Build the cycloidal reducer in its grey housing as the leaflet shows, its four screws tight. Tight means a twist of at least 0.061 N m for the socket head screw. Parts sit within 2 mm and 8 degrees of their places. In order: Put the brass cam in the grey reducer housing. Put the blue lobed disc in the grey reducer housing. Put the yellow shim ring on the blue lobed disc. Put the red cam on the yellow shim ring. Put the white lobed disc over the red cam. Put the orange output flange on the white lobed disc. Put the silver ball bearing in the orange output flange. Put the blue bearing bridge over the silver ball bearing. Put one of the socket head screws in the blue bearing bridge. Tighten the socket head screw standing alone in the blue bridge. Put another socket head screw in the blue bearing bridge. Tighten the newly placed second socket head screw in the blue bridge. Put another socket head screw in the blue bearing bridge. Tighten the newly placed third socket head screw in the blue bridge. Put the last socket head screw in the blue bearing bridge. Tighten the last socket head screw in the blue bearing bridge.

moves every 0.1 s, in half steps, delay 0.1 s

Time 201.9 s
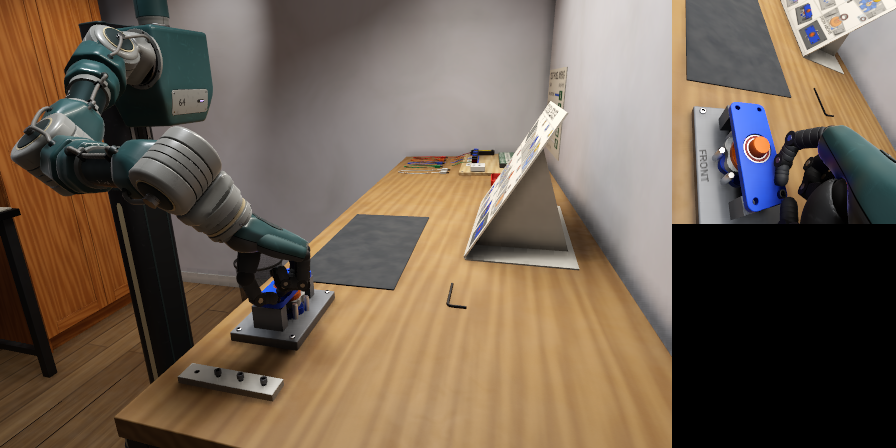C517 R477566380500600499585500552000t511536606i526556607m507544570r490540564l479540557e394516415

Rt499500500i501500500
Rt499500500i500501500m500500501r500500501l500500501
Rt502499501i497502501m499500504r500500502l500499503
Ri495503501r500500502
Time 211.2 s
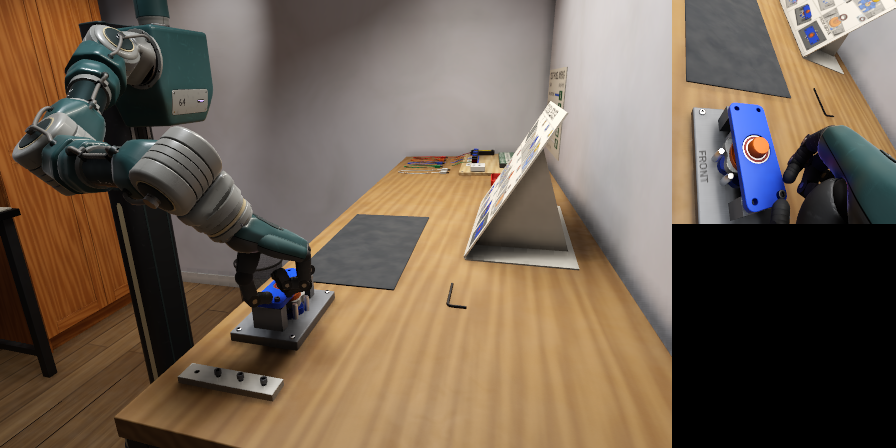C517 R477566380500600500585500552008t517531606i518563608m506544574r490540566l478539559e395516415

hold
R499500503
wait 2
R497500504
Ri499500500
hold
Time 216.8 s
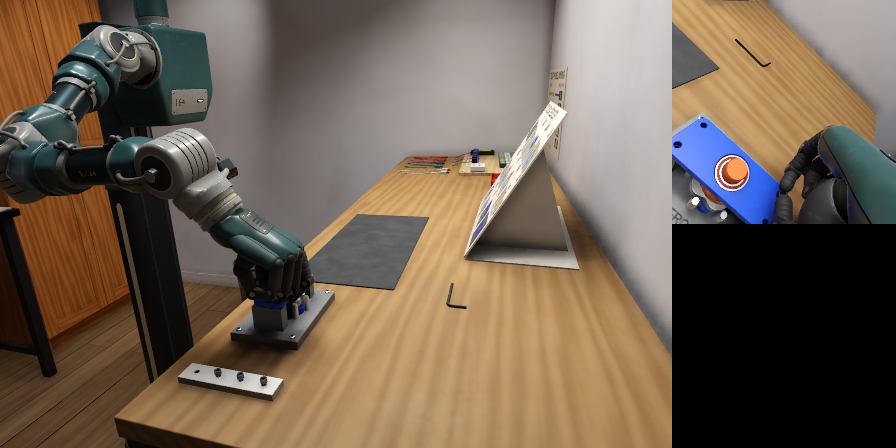C517 R477566380500600501598501482000t516535606i519553607m506545563r490542556l478541551e379519416

R500504504498530501500
R500504504498530501500
R498502505500532500500
R500502504500526500500t503506497i501495497r500501500
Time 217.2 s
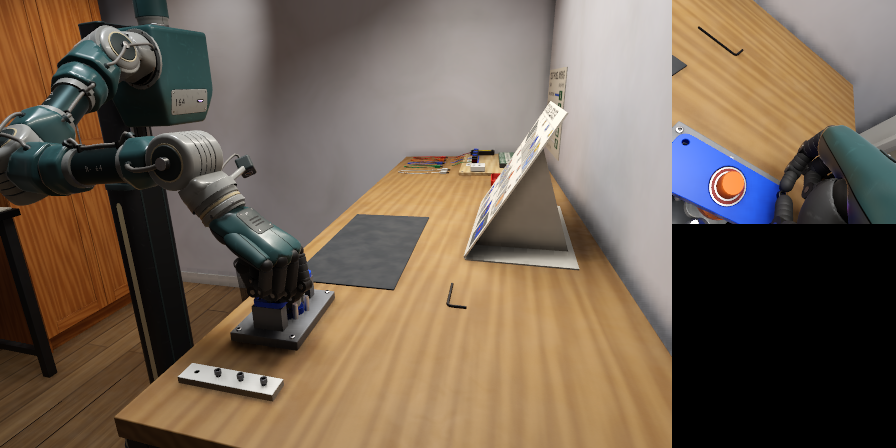C517 R477566380500600500592500460000t516535606i519553607m506545563r490542556l478541551e377519416

R500502504500514500500
hold
hold
R500502504500502500500
R500502504500520500500
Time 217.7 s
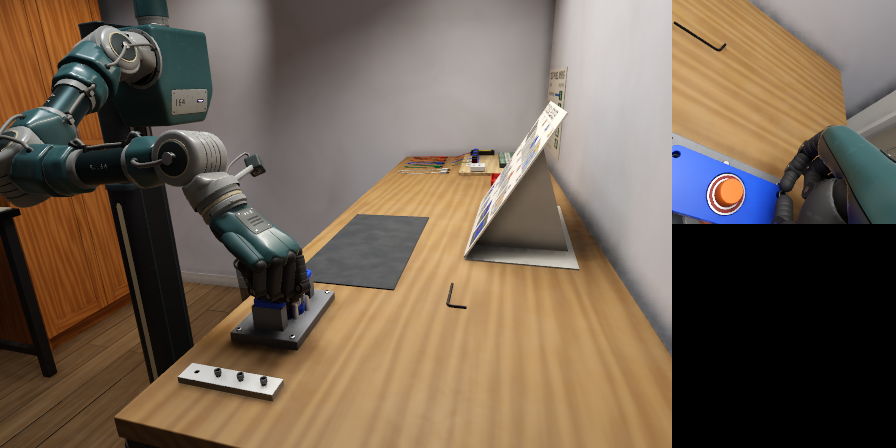C517 R477566380500600500588500452000t516535606i519553607m506545563r490543556l478541551e377520417

R499502507500542500500
R499502507500552500500
R501504506500556500500
R500502504500560500500
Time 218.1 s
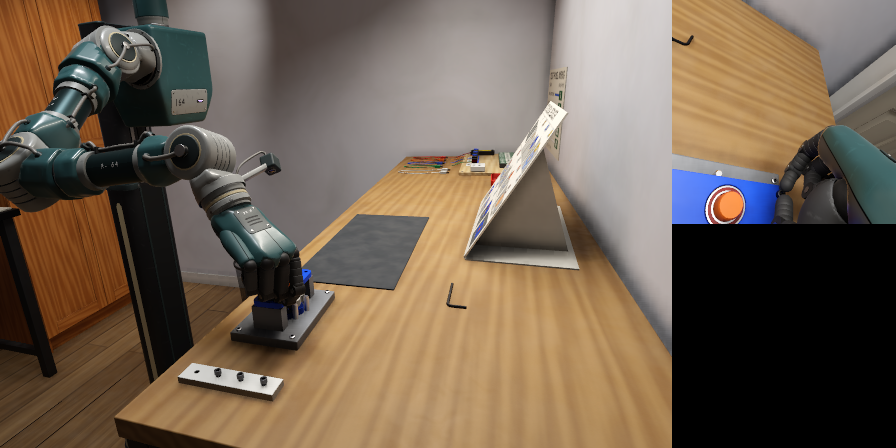C517 R476566380500600500573500432000t516535606i519553607m506545563r490543556l478541551e378523418

R500502504498566501500
R501502506499570503500
R501502506501572502500
R500502504500576500500t504506497i501495498
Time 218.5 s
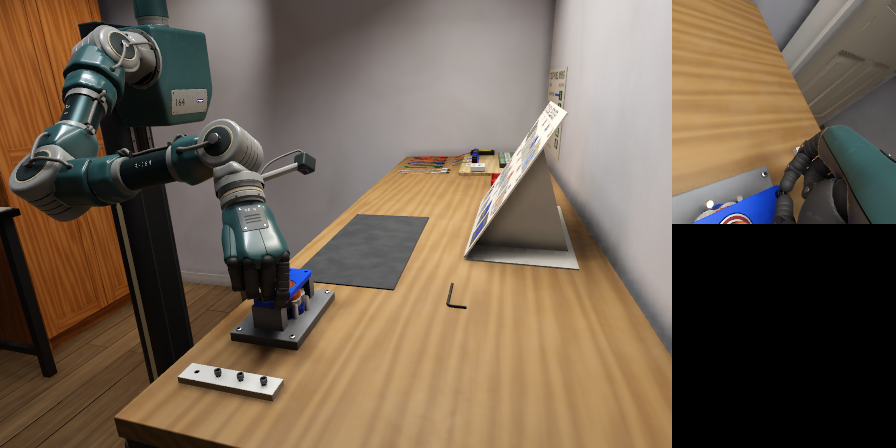C517 R475566380500600500533500406000t516535605i519553607m506545563r490543556l478541551e387529423

R498502505498580501500
R499502507499580503500
R501502506499576503500
R498502505499572503500
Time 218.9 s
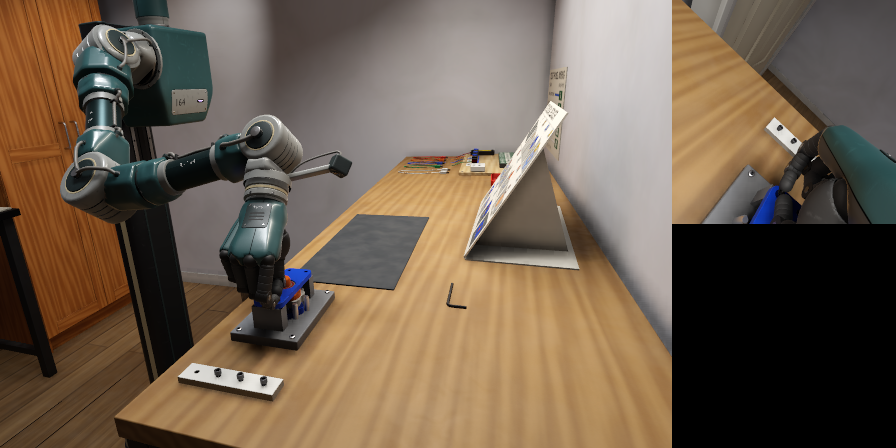C517 R475566380500600500476501403000t517535605i519553607m506545563r490543556l478541551e402533429

R498502505501570502500
R498502505500564500500
R498502505498552501500
R498500505499544503500
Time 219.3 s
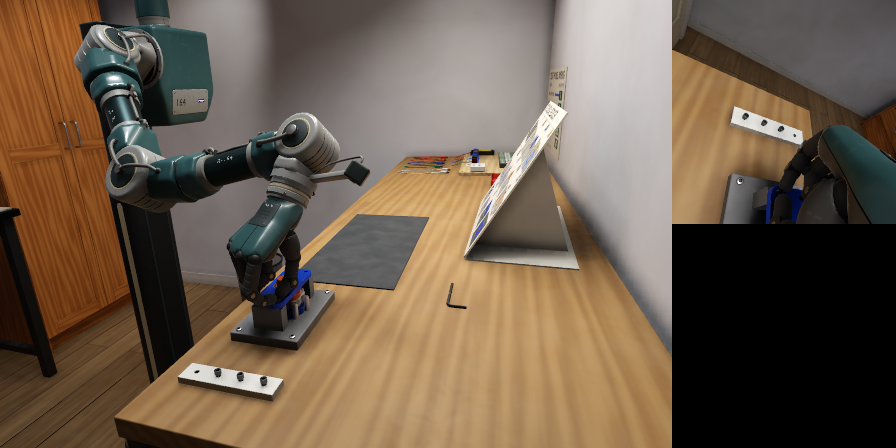C517 R475566381501600500432501427000t517535605i519553608m506545563r490543556l478541551e417531434

R497500504501542502500
R499500503500542500500
R500502504500542500500
R500502504500528500500
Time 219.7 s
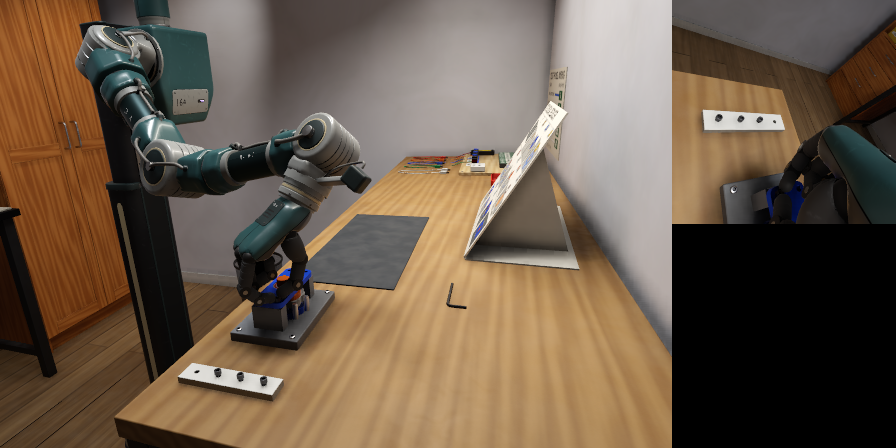C517 R475566381500600500412500452000t517535606i519553608m506545563r490543556l478541551e429528440

hold
hold
R499498503i501496498
Rt501502499i500498499
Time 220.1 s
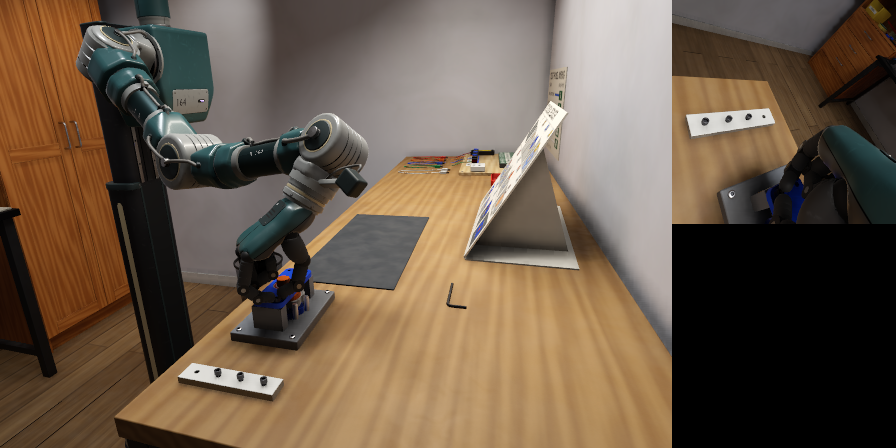C517 R475566382500600500407500463000t517535605i519553608m506545563r490543556l478541551e433525443

Rt499500500i500501500
Rt500499500
Rt500497500i500502500
Rt501496501i500503500
Rt500498500
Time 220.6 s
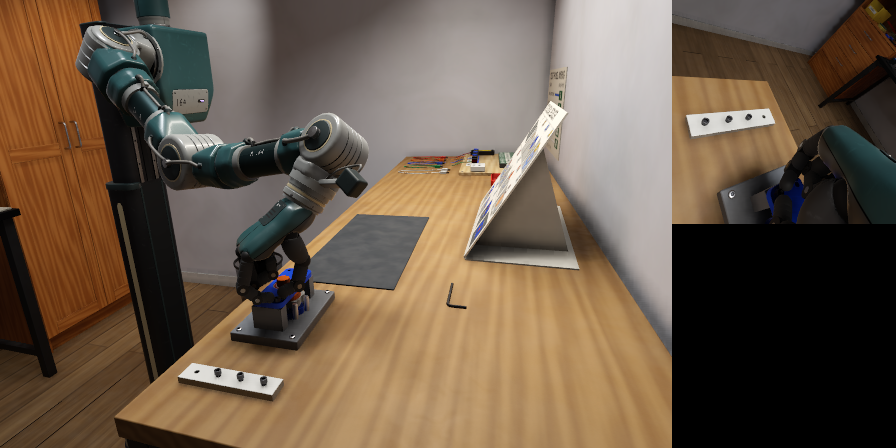C517 R475566381500600500407500463000t517534605i519554607m506545563r490543556l478541551e434526443

Rt500501500
Rt500503499
Rt500502500
hold
hold
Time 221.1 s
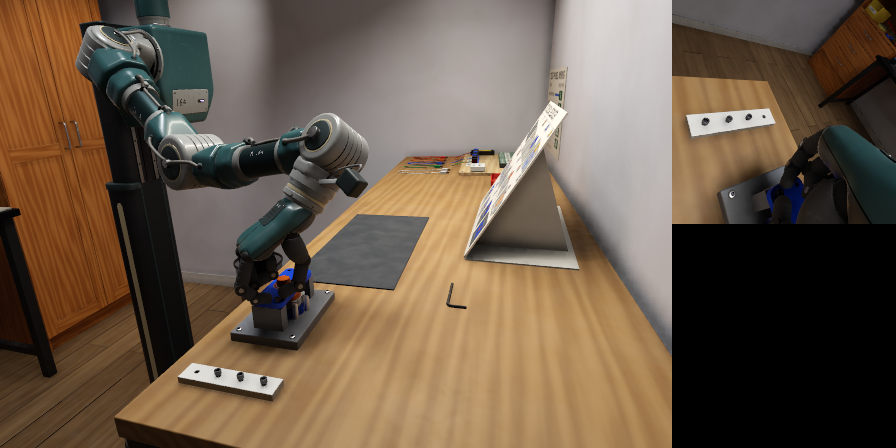C517 R475566381500600500407500463002t517534606i519557608m506545563r490543556l478541551e434526443

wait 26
Ri499500500
hold
hold
hold
hold
hold
hold
hold
hold
hold
hold
hold
hold
hold
hold
hold
hold
R496498502500516500500e527480509
R497498504500532500500
R501500506500538500500e538448496
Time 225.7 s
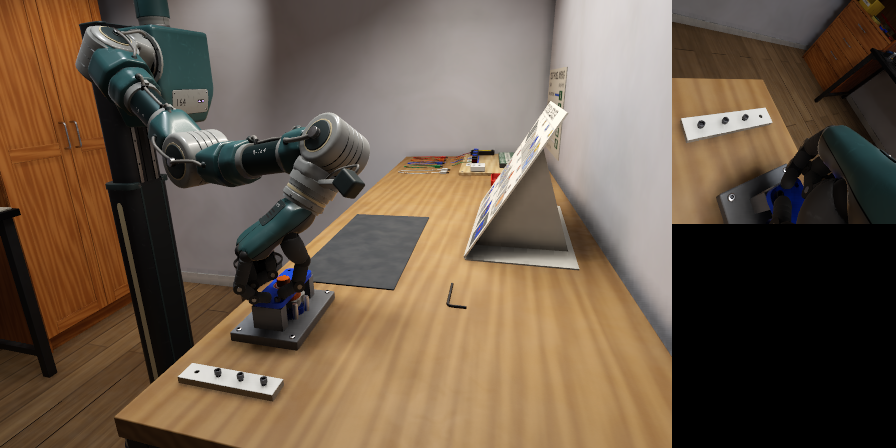C517 R475566381501600500404501471002t517534606i519557607m506545563r490543556l478541551e436524444

R497498504498538501500m500500501
R497498504498538501500i500501500
R496498502500536500500
R497496504500522500500
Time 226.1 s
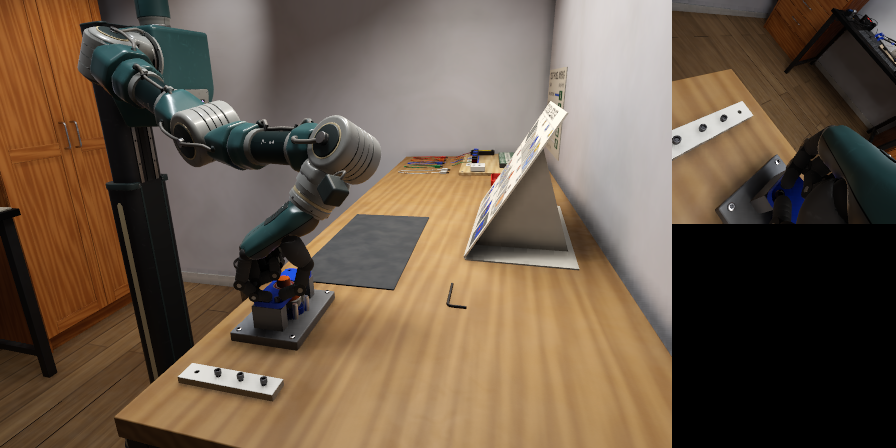C517 R475566381500600500400500499002t517534606i519557607m506545563r490543556l478541551e442514442

hold
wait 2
R496498504
Ri500496501m500499511r500497510l501498509
Rt500500501
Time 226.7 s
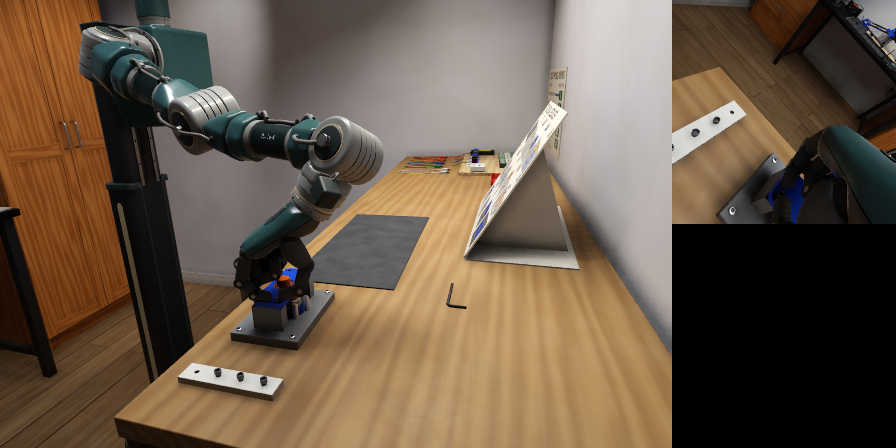C517 R475566381500600500400500506002t517534606i519558607m506545563r490543556l478541551e443508439

Ri500495500
Rt500501500i500499499
Rt501504498i501498498m500500499r500500499l500500499
R496500504m500500497r500500497l500500497
Rt500505499i500497499
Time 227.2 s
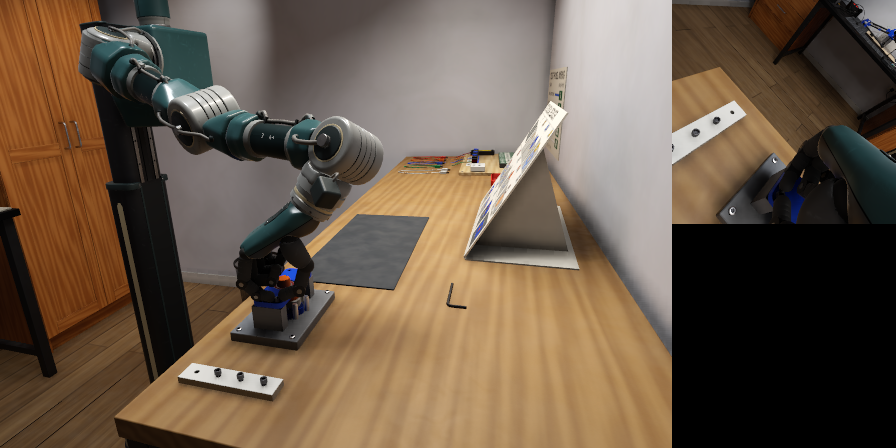C517 R475566381500600500400500505000t517535606i519553607m507543574r490540566l479539559e443508439

R496500504t500505499m500500497r500500497l500500497
Rt501506498i501496498m500500497r500500497
Rm500500497l501501498
Rt501507497i501495497m500500497r500501497l501501498
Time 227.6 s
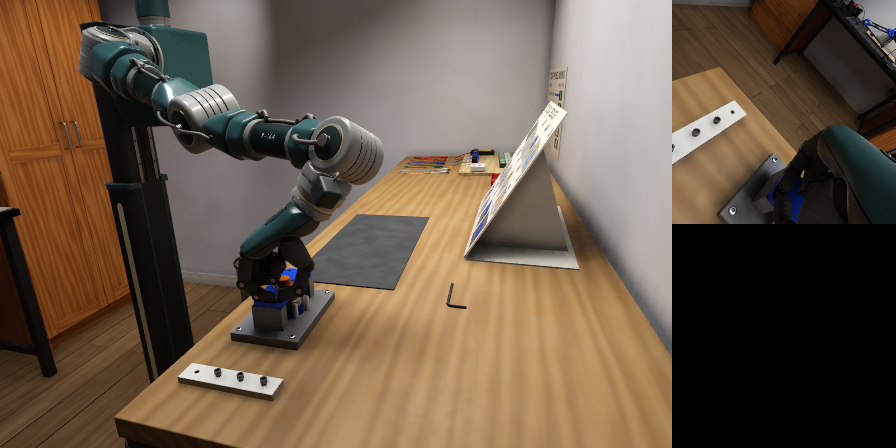C517 R475566381500600500400500505000t517535606i519553607m507544570r490540561l478539556e443507439

Ri501494497m500500497l501501498
hold
Rm500500497r500501498l500501498
hold
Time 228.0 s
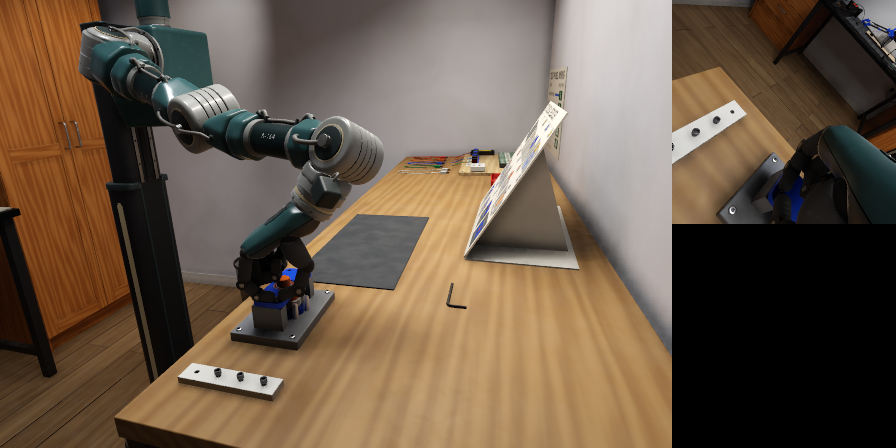C517 R475566381500600500400500506000t518535606i520553608m507544566r490541559l479541553e443507439

hold
Rm500501499r500501498l500500499
hold
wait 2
R496502504500502500500
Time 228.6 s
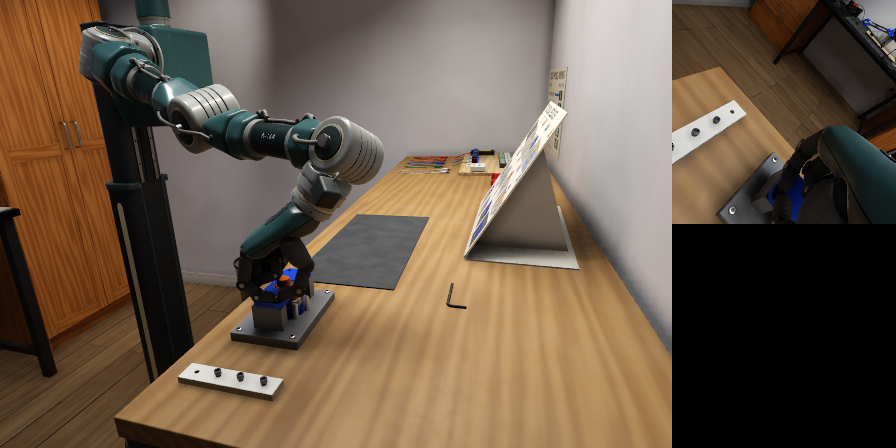C517 R475566381500600500400500506000t518535606i520553608m507545563r490542556l478541551e443507439

R496502504500504500500
R496500504500504500500
R494500505500504500500
R494500505500506500500
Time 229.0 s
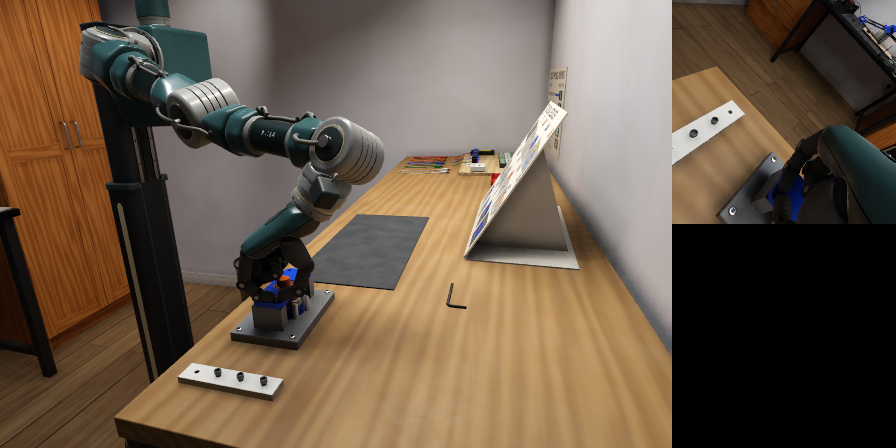C517 R475566381500600500400500508000t518535606i520553608m507545563r490542556l478541551e443505438

R494502505500506500500
R494500505500506500500
R495500507502504499500
R495500507502502499500
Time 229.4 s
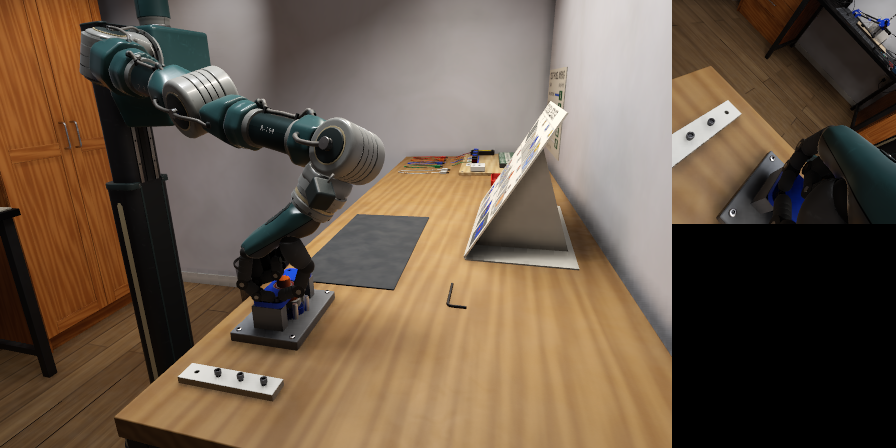C517 R475566381500600500401500512000t517535606i520553608m507545563r490542556l478541551e444500436

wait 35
R495496507
hold
hold
hold
hold
hold
R495498507499502498500
hold
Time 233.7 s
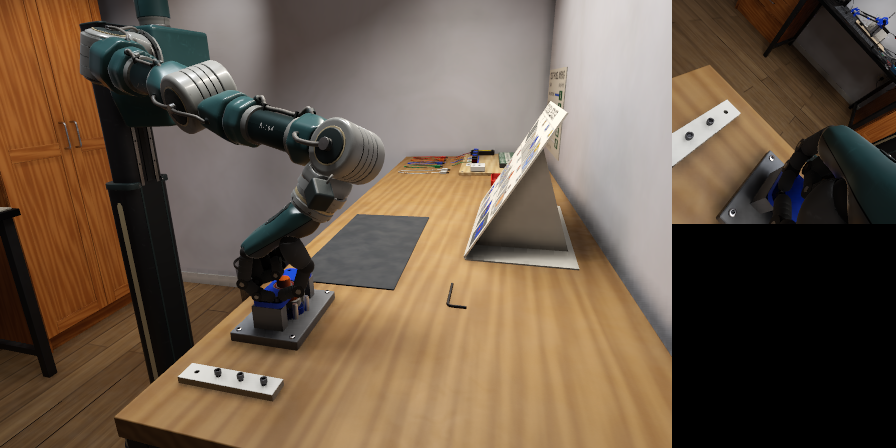C517 R475566381500600500401500513000t517535606i520553608m507545563r490542556l478541551e443498435

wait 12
Rt502507496m500501499r499501500
hold
R495496507500502500500
R493498508500504500500
hold
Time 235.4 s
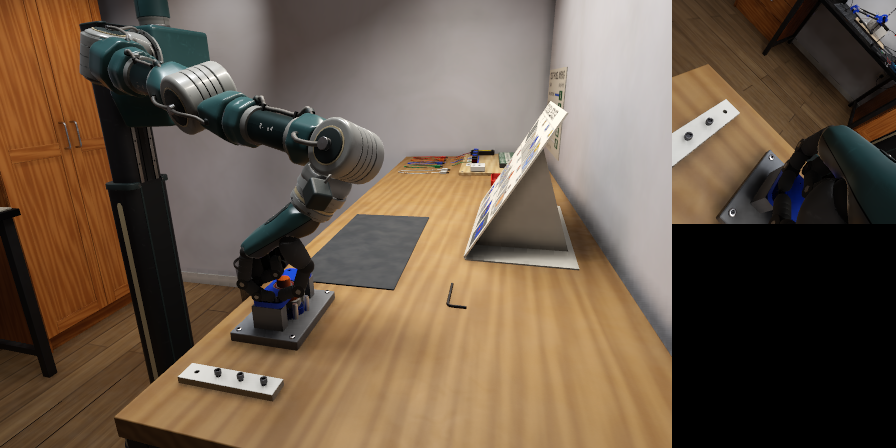C517 R476566381501600500401501514000t518535606i520553608m507546562r489543556l478541551e443498435

hold
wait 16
R495496507
hold
hold
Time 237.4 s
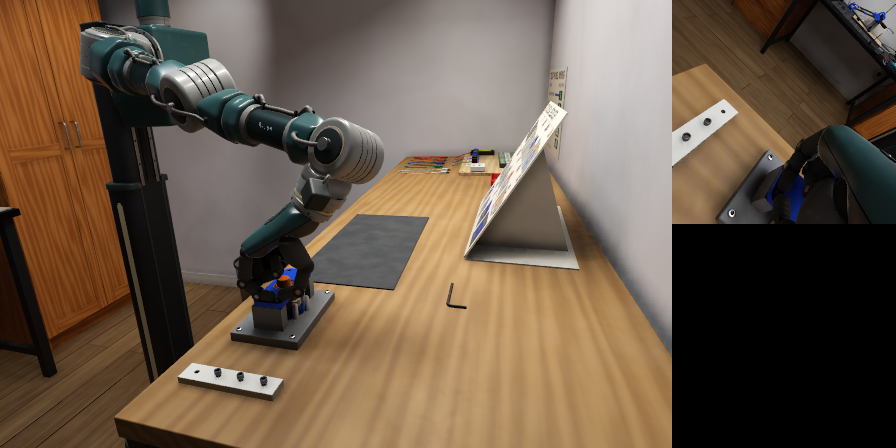C517 R475566381501600500401501516000t518535606i520553608m507546562r489543556l478541551e443498434

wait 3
Rt500504498i500497498
Rt500499500i500501500
hold
Rt500498500i500502500
Rt500497500i500503500
Ri500503500m500500501
Rt499500500i499504500m500499505r500500503l501498503
Rt500502500m500498507r500499504l501498505
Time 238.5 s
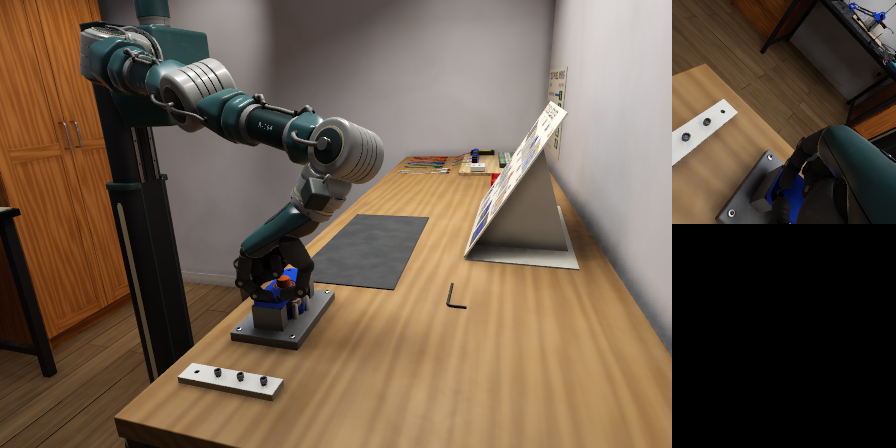C517 R475566382501600500401501516004t518532606i520556608m507546563r489543556l478541551e443498434

Rt500502500i499502500m500498508r500498507l500499504
Ri499501500m500500506r500499504
Rm500500504r500500503l500500502
Rr500500502
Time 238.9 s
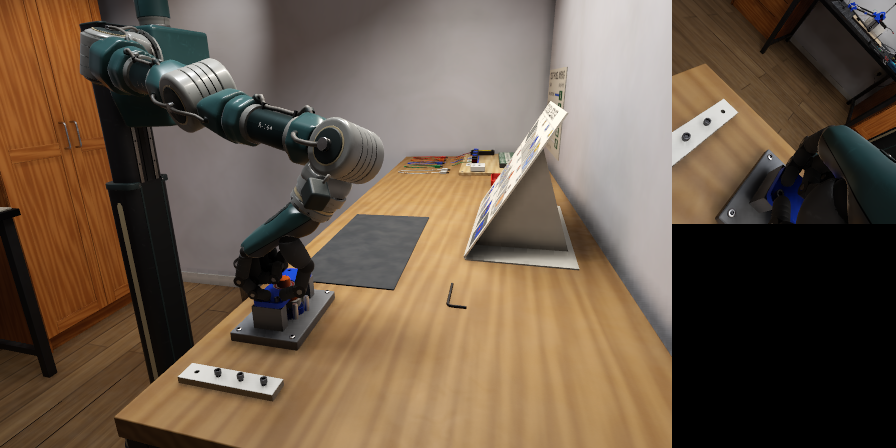C517 R476566382501600500401501516003t518534606i519559608m507543572r490541563l478540556e443498434

Rl501500502
Rr500500502
R494496505500498500500r500499501l500500502
R494496505500492500500r500499501
R494498505500484500500l500500501
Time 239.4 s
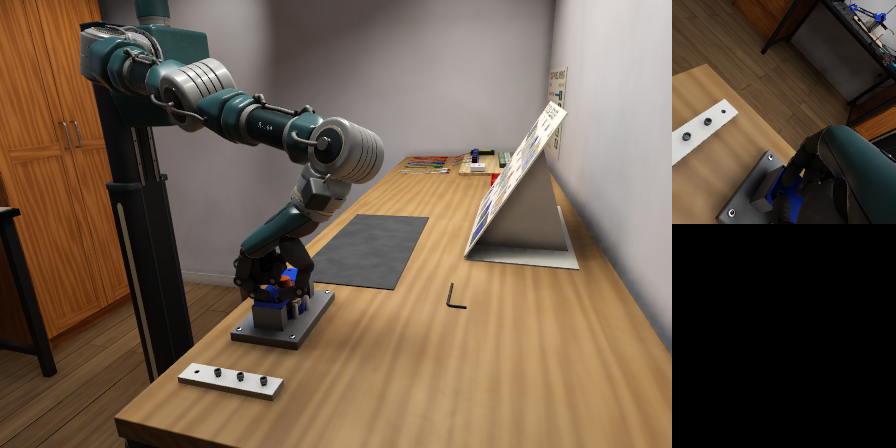C517 R475566381501600501401501514003t518534606i518560608m507543574r490541565l478539559e443498434

R495498507500482500500
R495498507499482498500
R496498504499480498500
R496498504499480498500
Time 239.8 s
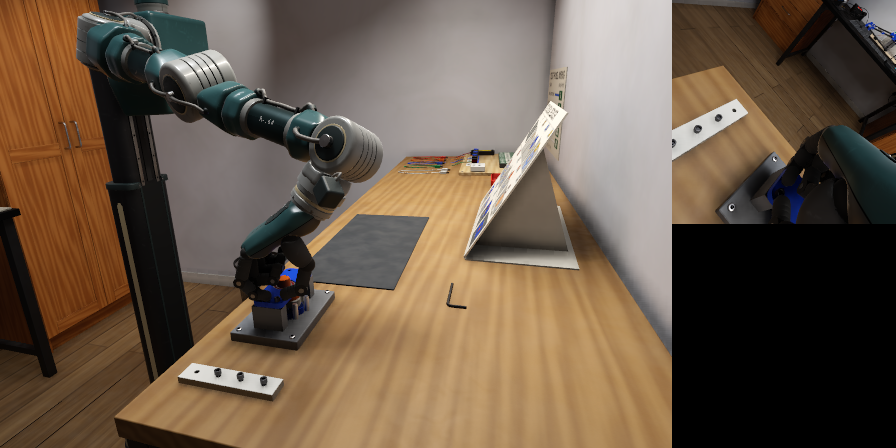C517 R476566381501600501400501501003t518534606i518560608m507543574r490540566l478539559e443494436

R495498507500474500500
R496498506500466500500e481604552
R496498506497464499500e472660561
R494496510499474498500e474636542
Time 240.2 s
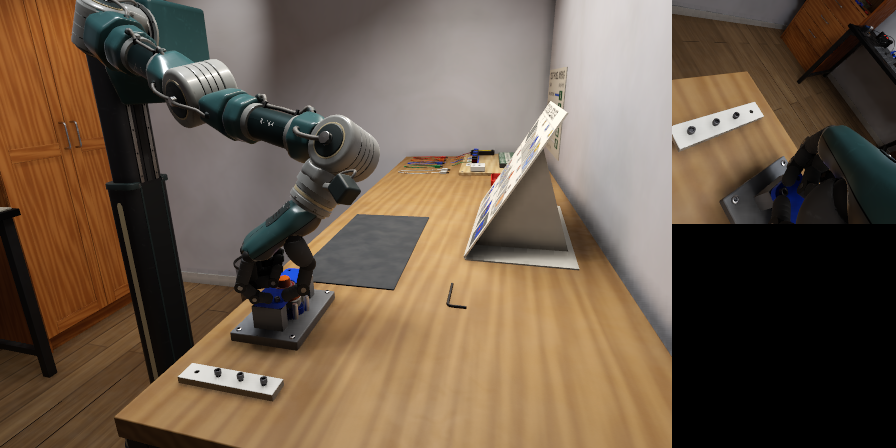C517 R476567381500600501402500481002t518534606i519559606m507543574r490540566l478539559e442497440

R496494506500488500500e490568512
Ri500501501e502538499
Re504538496
R499496503
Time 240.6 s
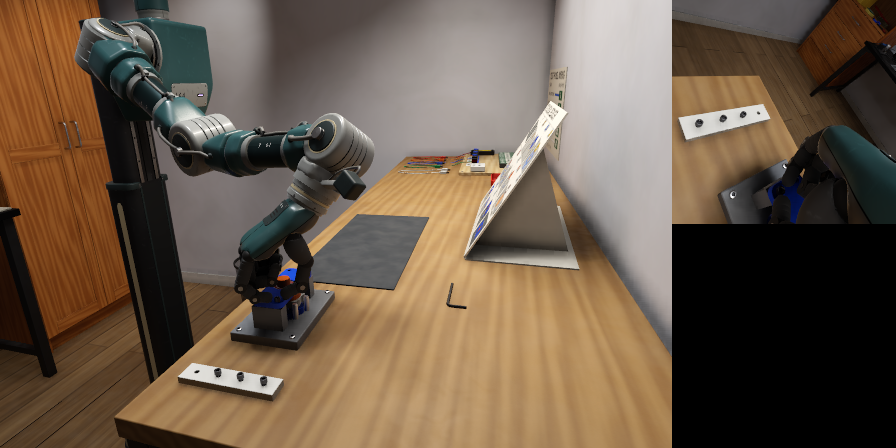C517 R476566382500600501404501472002t518534606i519559607m507543574r490540566l478539559e439519446

R500496500i499501501
hold
hold
Ri500499500
